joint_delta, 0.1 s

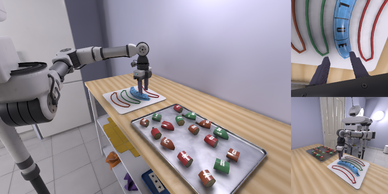R joints -71 99 83 101 80 95 37, 713 168 75, 0 0 -100, 93 37 0, 45. Torso joints 568. Base. Camera 326 -458 379, 49 76 -43, 84 -55 -2

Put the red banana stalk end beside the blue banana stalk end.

R507509483557482503478500 B500500500
